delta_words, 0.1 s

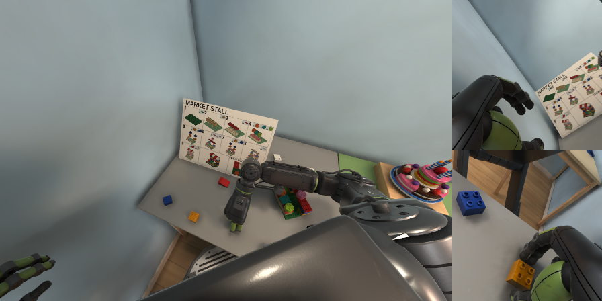R 52 615 163, -1 100 0, -41 0 -91, 41, tips 15 18 124, 24 75 125, 7 75 125, -10 41 66, -22 39 60. L -343 366 -5, 33 64 69, -29 77 -57, 42, tips 15 -18 124, 24 -76 126, 6 -75 125, -10 -40 66, -21 -39 59. Base. Head -19 51. Camera 637, 0 77 63, 100 0 0

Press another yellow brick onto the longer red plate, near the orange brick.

R right 0 tipaway 0 close 1t500500500i500500500m500501500r500500499l500500500 L right 0 tipaway 0t500500500i500499500m500500500r500500500l500500499 B500500500
